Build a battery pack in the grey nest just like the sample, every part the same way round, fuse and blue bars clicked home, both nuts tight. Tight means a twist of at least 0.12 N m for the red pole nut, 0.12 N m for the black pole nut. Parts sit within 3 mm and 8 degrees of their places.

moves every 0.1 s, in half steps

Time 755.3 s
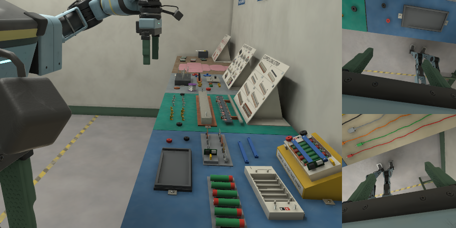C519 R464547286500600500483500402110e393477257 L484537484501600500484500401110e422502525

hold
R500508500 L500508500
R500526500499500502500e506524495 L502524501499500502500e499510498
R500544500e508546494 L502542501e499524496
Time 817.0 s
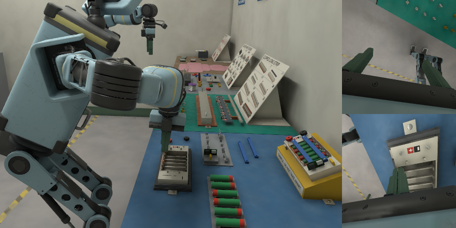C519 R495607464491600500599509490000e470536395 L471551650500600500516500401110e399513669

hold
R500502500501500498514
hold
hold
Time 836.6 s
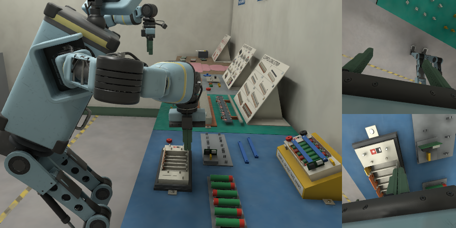C519 R514604460504600499600496491000e472534396 L471551650500600500516500401110e399513669

R500512500500500506500
R500512500500500506500
R500512500501500504500
R500512500
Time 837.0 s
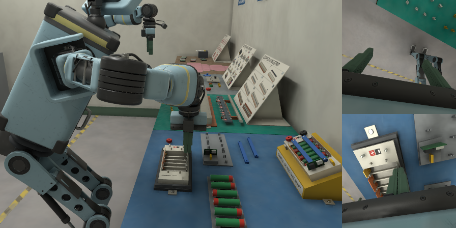C519 R514606460500600500600500491000e473534397 L472551650500600500516500401110e399513669

R500510500
hold
hold
R500500500499500502514
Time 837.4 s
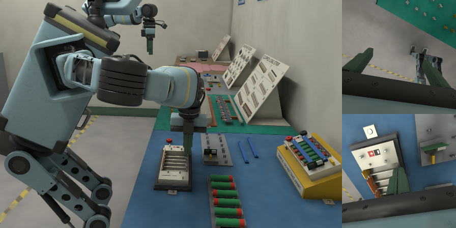C519 R514607460500600500600500491000e473535397 L471551650500600500516500401110e399513669

hold
R500500500500500500500
hold
hold
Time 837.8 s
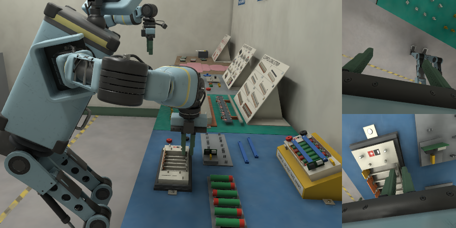C519 R514607460499600500600500491014e473535397 L471551650500600500516500401110e399513669

hold
R500484500
R503468497500506500514
R519474479500534500500
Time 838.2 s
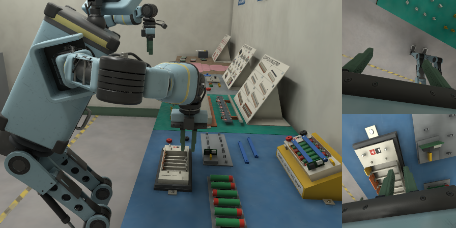C519 R515603459500600500599500487028e473534397 L471551650500600500516500401110e399513669

R534490456500566500500
R541500446500582500500e485500487
R544502444500584500500e490498493
R546500445500584500500e493500496
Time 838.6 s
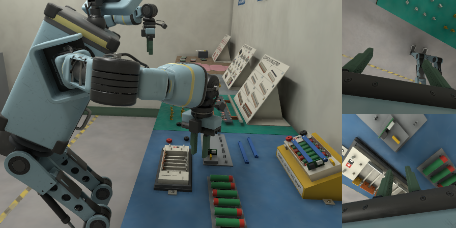C519 R524603447499600500574501433028e470534395 L472551650500600500516500401110e399513669

R544500444500584500500e495500496
R544500444498584499500
R543504446498582499500
R543522448500582500500
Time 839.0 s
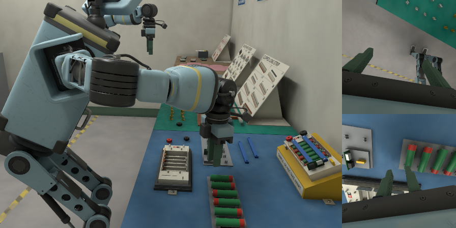C519 R533604436499600501521501402028e469535395 L471551650500600500516500401110e399513669

R540534451500578500500
R524526468500548500500
R510508488501518498500
R501500498
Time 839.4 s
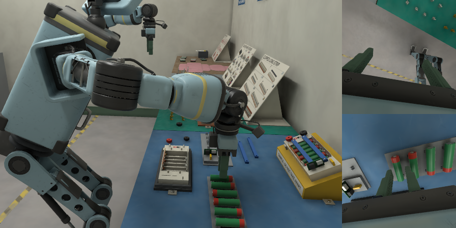C519 R537608430499600502491501400028e471536395 L472551650500600500516500401110e399513669

hold
R500502500
R499514502
R499526504498500501500
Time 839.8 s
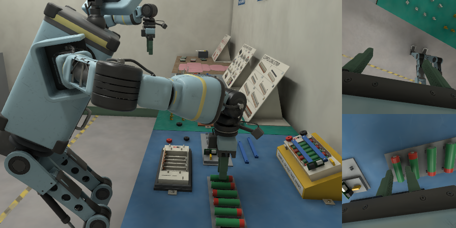C519 R537610430499600501491501400028e471537395 L472551650500600500516500401110e399513669

R501520504
hold
hold
R498500499500500500484
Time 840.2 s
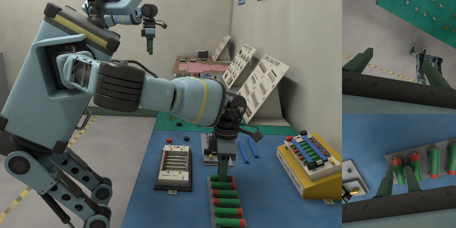C519 R537612431499600500491500400027e472537396 L471551650500600500516500401110e399513669

hold
hold
R500500500
hold
R500500500500500500494
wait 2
R500474500e495486496
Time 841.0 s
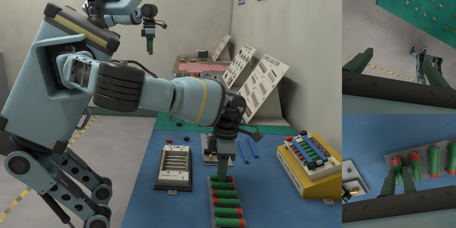C519 R537611430499600500491500400017e472537396 L472551650500600500516500401110e399513669

R496446505502500499500e488480492
R475436528510500495500
R447446553519498493500
R429466571526498491500
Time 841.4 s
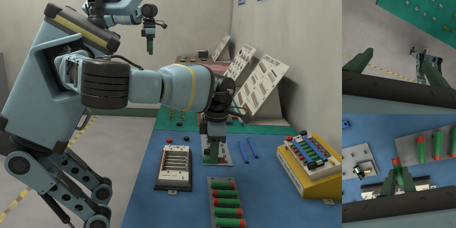C519 R530599438503599510492510401017e465535392 L472551650500600500516500401110e399513669

R423486577529498492500
R420498580529498492500
R421500583530498490500
R421506581530498490500
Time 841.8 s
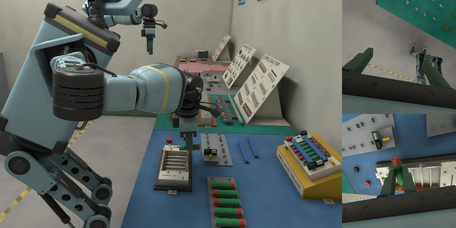C519 R513599455511595530495531405017e453539387 L472551650500600500516500401110e399513669

R426514572530498490500
R453524544
R484530518507500498500
R499522504
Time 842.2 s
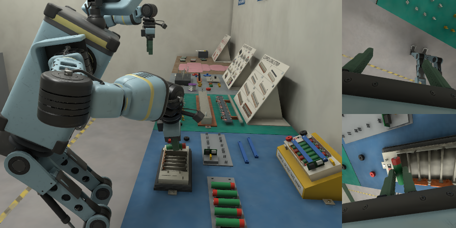C519 R505604464514591540497541409017e447541385 L471551650500600500516500401110e399513669

hold
hold
hold
R502502499
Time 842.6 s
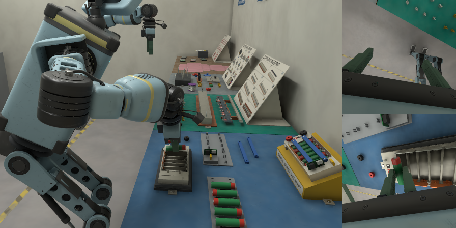C519 R505604463514591540497541409017e447541385 L471551650500600500516500401110e399513669

R503508497
R501510496
R501510498
R500510500
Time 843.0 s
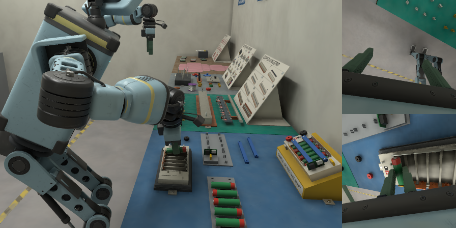C519 R506606463514591540497541409017e447541385 L471551650500600500516500401110e399513669

R500510500
R498510499499500502500
R498508499500500508500
R500508500502500513500
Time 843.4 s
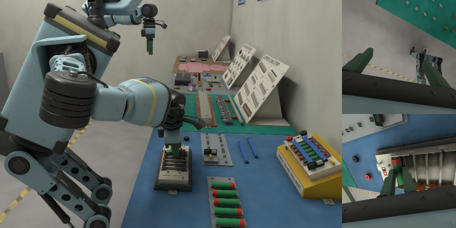C519 R505608463511591540495541409017e448541385 L471551650500600500516500401110e399513669

R502508501501500517500
R502506499500500515500
R500502500500500508500
R500500500
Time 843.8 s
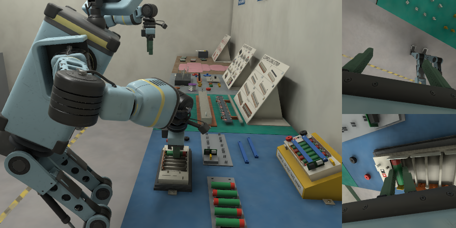C519 R506609463503591540492541409017e452541386 L472551650500600500516500401110e399513669

hold
hold
R500500500500500500510
R500500500500500500504
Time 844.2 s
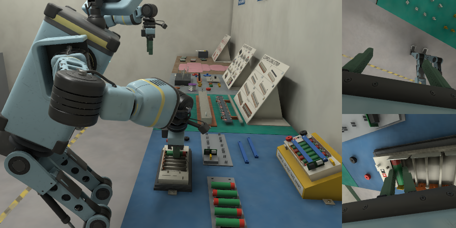C519 R506609463503591540492541409024e452541386 L472551650500600500516500401110e399513669

hold
hold
hold
hold
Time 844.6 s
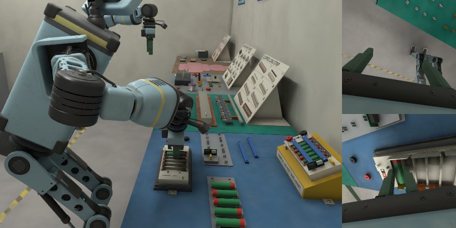C519 R506609463503591540492541409021e452541386 L472551650500600500516500401110e399513669

R500472500
R504448493
R525454459491500502500
R546476424480500502507
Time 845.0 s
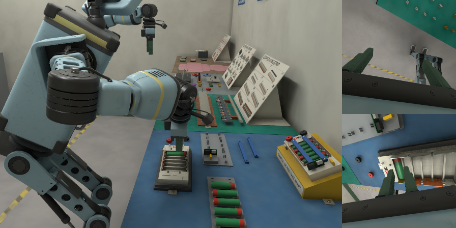C519 R509601457502593537492537407021e451540386 L471551650500600500516500401110e399513669

R560492405477500501500e510490501
R561500399477500501500e516488503
R561502399477500501500e521490506
R560504399475500501500e527492508
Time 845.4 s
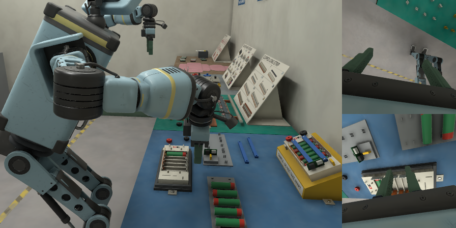C519 R521600436501598521491521403028e454538387 L471551650500600500516500401110e399513669

R561504399474500503500e530490511
R561508401474500503500e533490514
R555530408477500501500e535496517
R546550422481500501500e535502517
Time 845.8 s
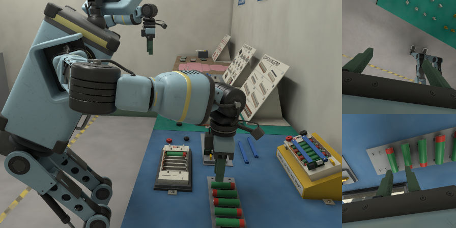C519 R533605415499600504491504400028e461537390 L472551650500600500516500401110e399513669

R526540454487500500500
R510516482
hold
hold
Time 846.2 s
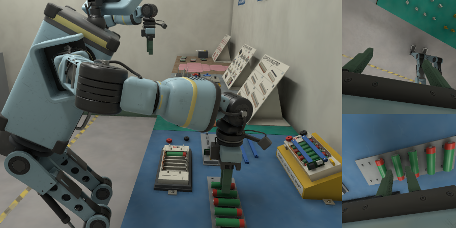C519 R535608411499600500491500400028e464537391 L471551650500600500516500401110e399513669

hold
hold
R501502502
hold
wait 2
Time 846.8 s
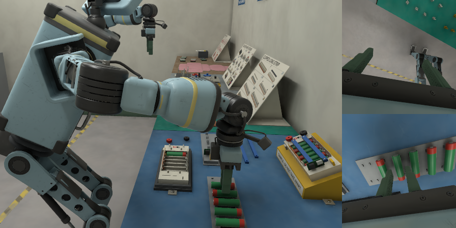C519 R536608412499600500491500400028e464537391 L472551650500600500516500401110e399513669

R500516500
R500528500
R500522500
hold
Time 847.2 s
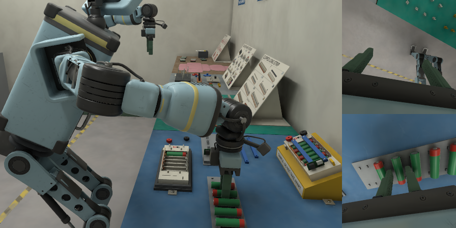C519 R536612412499600500491500400028e464538392 L472551650500600500516500401110e399513669

hold
R500500500500500500483
hold
hold
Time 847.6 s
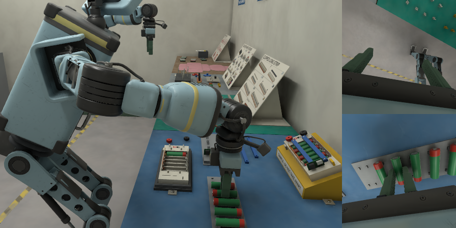C519 R536612412499600500491500400018e465538392 L471551650500600500516500401110e399513669

R500500500
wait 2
R500492500
R497480503
R482454526506500502500
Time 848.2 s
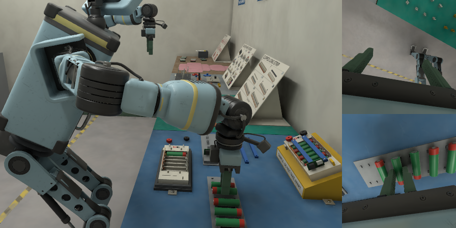C519 R535609412499600501491501400017e464538391 L472551650500600500516500401110e399513669

R466434550510500503500
R452440571513500504500
R442462581515500507500
R436482587517502507500
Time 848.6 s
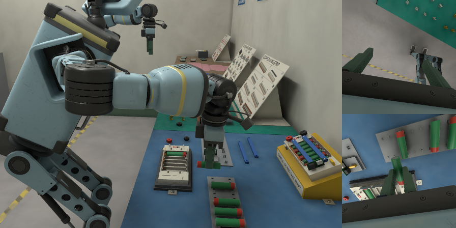C519 R525598428496599510491510401017e459537389 L471551650500600500516500401110e399513669

R435494591517502505500
R435500593517500505500
R435500593519500508500e493500496
R435498593519502508500e499498498
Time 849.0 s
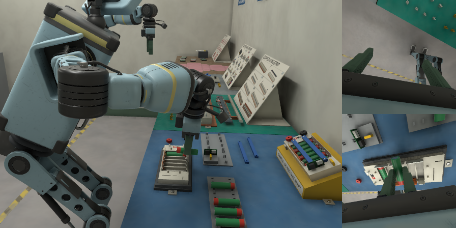C519 R511598448492597523489522403017e456538387 L471551650500600501516500401110e399513669

R439504586517502507500e502498499
R461526555511500503500e504502501
R485542521
R499534502
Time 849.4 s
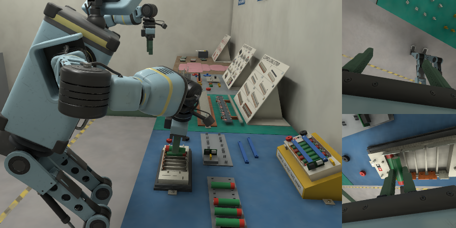C519 R504604457490595529488528405017e456538388 L471551650500600500516500401110e399513669

R502514499
hold
hold
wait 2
R498504501
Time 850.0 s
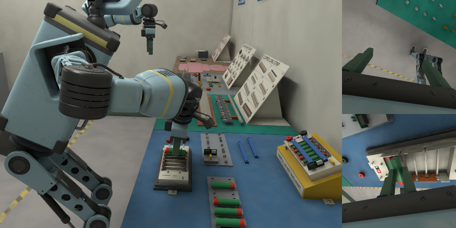C519 R505604457490595529488528405017e456538388 L472551650500600500516500401110e399513669

R498508501
R498512501
R500512500
R502510501
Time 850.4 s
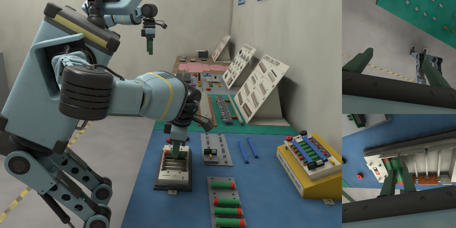C519 R504607458490595529488528405017e457539388 L472551650500600500516500401110e399513669

R502510501
R502508501499500496500
R500508500499500489500
R498508499499500483500
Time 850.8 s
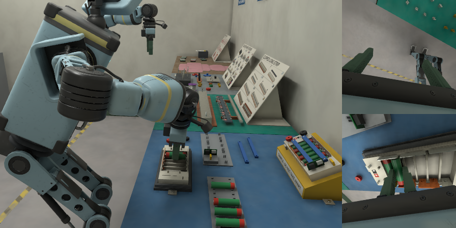C519 R504609458495596528490527404017e456539388 L472551650500600500516500401110e399513669

R498508499499500483500
hold
R500502500501500496500
hold
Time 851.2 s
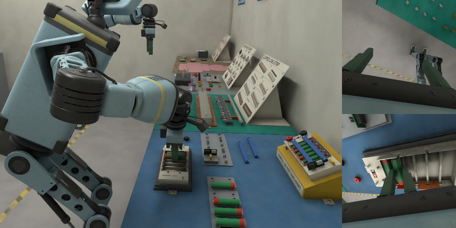C519 R504610457502596528492528404017e453540387 L472551650500600500516500401110e399513669

hold
R500502500499500502510
R500502500499500502504
hold
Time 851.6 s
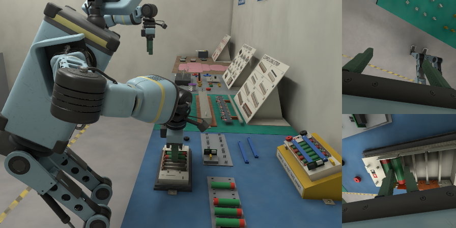C519 R504610457501596528492528404021e453540387 L471551650500600500516500401110e399513669

hold
hold
hold
R500474500
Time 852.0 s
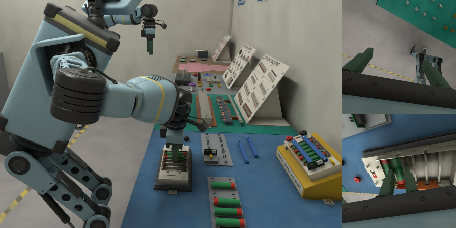C519 R504609457501596528492528404021e453540387 L471551650500600500516500401110e399513669

R506452495498500499500
R527454473494500500500
R550474446487500500507
R562490431485500502500
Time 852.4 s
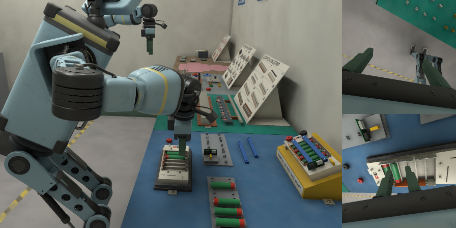C519 R511601450501598522492522403028e453539387 L471551650500600500516500401110e399513669

R565498430485500502500
R565502430483500501500
R565502428483500501500e530488511
R565504428483500501500e533488514
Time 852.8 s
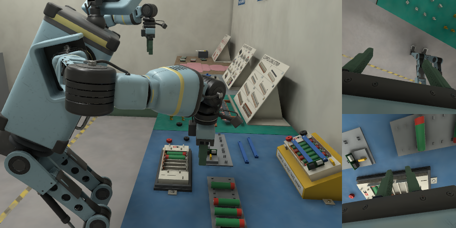C519 R525601434499599511491511401028e459537389 L471551650500600500516500401110e399513669

R565508430484500499500e537490517
R559528436485500500500e534498519
R550544446487500500500e534500519
R528536469492500500500
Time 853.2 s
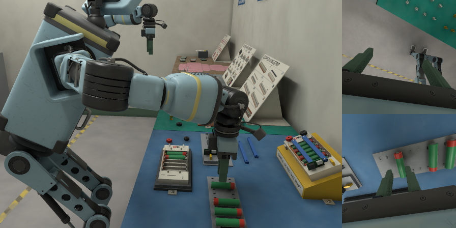C519 R536608421498600501491501400028e466536393 L472551650500600501516500401110e399513669

R509514490
hold
hold
hold
hold
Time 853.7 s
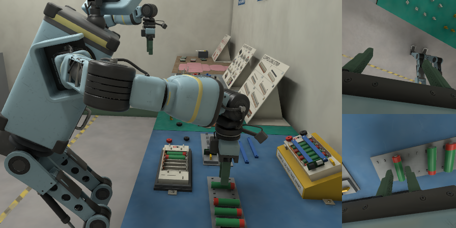C519 R537608421499600501491500400028e467536393 L471551650500600500516500401110e399513669

R500514500
R498526499
R498522499
hold
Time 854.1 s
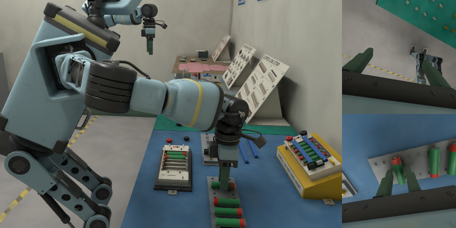C519 R536612421499600500491500400028e468537393 L472551650500600500516500401110e399513669

hold
R500498500500500500483
hold
hold
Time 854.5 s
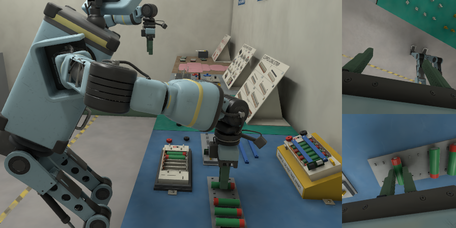C519 R536612421499600500491500400018e468537393 L472551650500600500516500401110e399513669

hold
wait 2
R500484500
R497464503
R477442522505500497500
